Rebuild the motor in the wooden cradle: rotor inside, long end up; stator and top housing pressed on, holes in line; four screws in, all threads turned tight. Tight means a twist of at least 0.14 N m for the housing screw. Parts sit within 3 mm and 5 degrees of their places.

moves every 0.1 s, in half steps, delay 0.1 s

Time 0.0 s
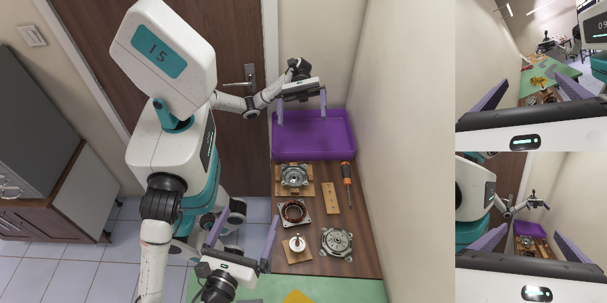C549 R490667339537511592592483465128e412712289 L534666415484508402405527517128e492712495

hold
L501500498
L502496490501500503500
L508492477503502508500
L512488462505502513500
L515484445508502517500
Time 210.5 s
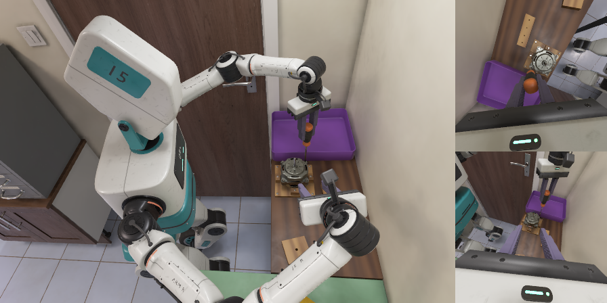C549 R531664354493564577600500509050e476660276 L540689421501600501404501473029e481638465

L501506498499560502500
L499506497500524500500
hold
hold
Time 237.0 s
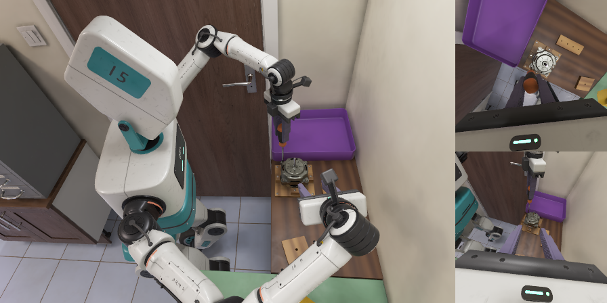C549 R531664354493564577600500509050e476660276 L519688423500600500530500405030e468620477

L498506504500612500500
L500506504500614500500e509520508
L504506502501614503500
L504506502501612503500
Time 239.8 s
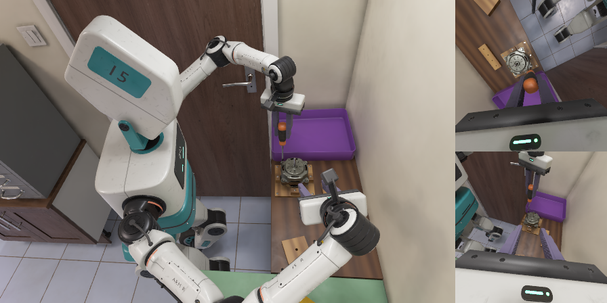C549 R531664354493564577600500509050e476660276 L520687424500600500403500525031e473631480

L496500498501402498500e490480498
L496500498501400498500
L498498499498400499500
L498500499498402499500
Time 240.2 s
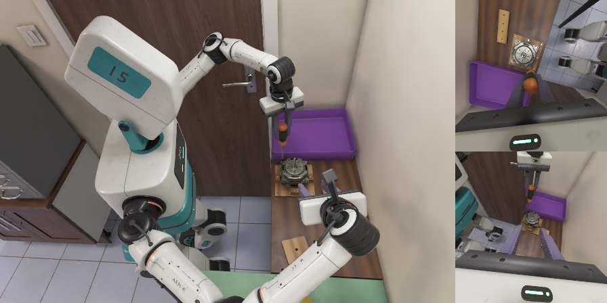C549 R531664354493564577600500509050e476660276 L519687423500600500413500451031e471627480

L500500500500402500500e492478494
L499498497500400500500
L498498495501400498500
L500500500500402500500
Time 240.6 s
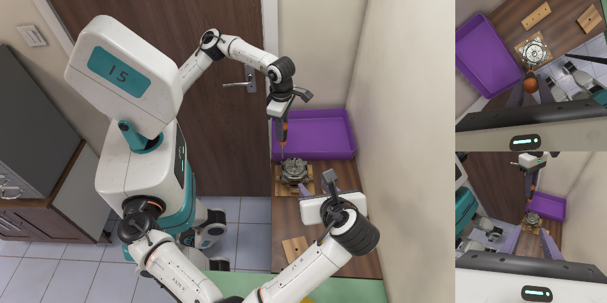C549 R531664354493564577600500509050e476659276 L519687423500600501470501405031e469623479

L501502498500406500500
L501508498500426500500e492484492
L498516499501458498500
L500512500500518500500
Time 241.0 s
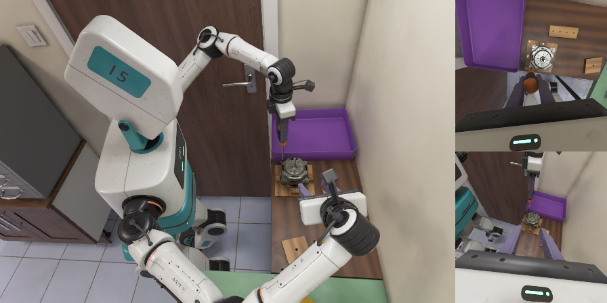C549 R531664354493564577600500509050e476659276 L519689423500600501524500403031e468620477

L499506502500574500500
L503506503499598502500
L503506503499604502500
L503506503499604502500
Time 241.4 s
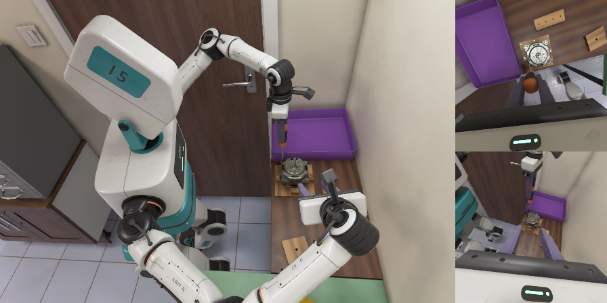C549 R531664354493564577600500509050e476659276 L519689423500600501461501408030e470624479

L501506503500604500500e505518509
L501506503500604500500
L501506503500604500500
L504506502499602502500
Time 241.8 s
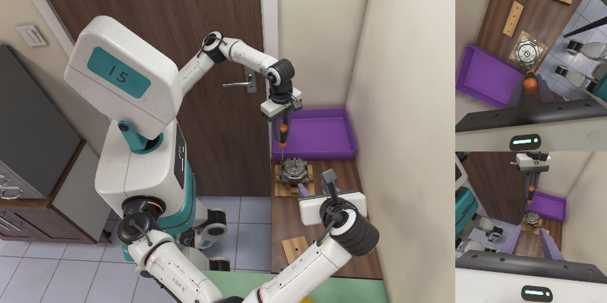C549 R531664354493564577600500509050e476660276 L519689423501600501408501462030e471628480

L504506502499602502500e507516503
L504506502499604502500
L500506500500598500500
L500506500500560500500
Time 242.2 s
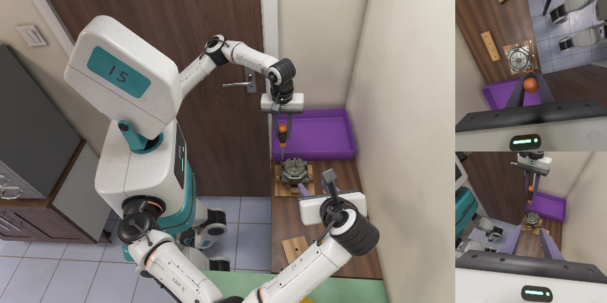C549 R531664354493564577600500509050e476660276 L520689424501600501406501535030e473631481

L502506501499522502500
hold
hold
hold
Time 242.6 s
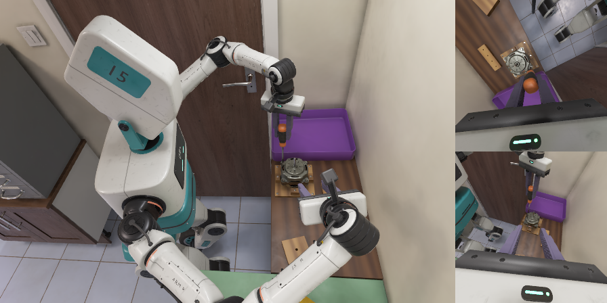C549 R531664354493564577600500509050e476660276 L520689424500600500410500543030e473632481

L500506500500514500500
L500506500500526500500
L500506500500532500500
L500506500500532500500
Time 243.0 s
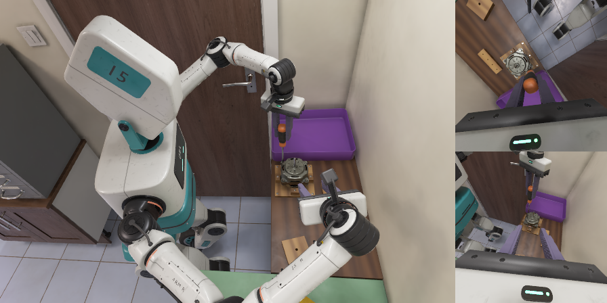C549 R531664354493564577600500509050e476660276 L520689423501600501418500557030e473633481

L502506501499532502500
L502506501499532502500
L498506499500530500500
L500506500500530500500
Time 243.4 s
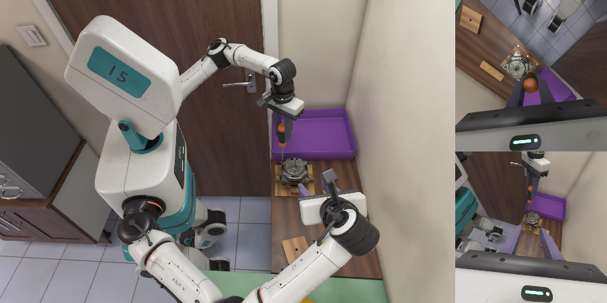C549 R531664354493564577600500509050e476660276 L520689423501600501432500573030e474634481

L502506501499532502500
L502506501499532502500
L498506499500532500500
L500506500500532500500e501498498
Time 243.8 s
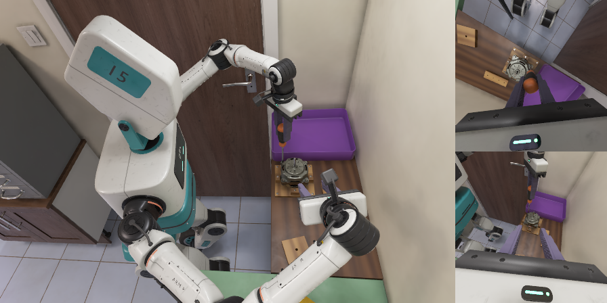C549 R531664354493564577600500509050e476660276 L520689423501600500451500587030e474635481

L502506501499532502500
L502506501499532502500
L499506497502532501500
L499506497502532501500
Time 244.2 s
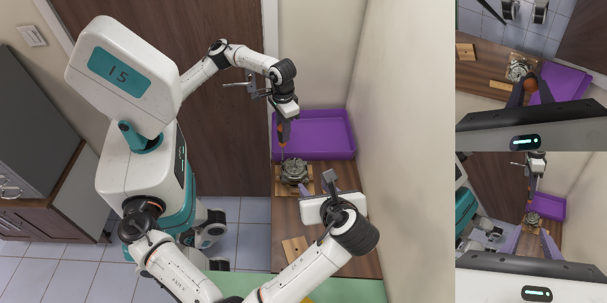C549 R531664354493564577600500509050e476660276 L521689423501600501471500596030e474635481

L498506499500532500500
L502506501499532502500
L502506501499534502500
L502506501499534502500
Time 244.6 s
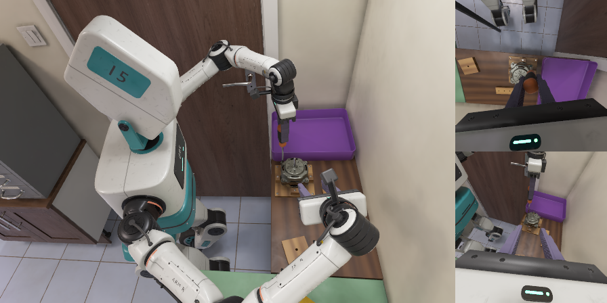C549 R531664354493564577600500509050e476660276 L521689423500600500491500600031e475636480

L500500500500500500500
hold
hold
hold
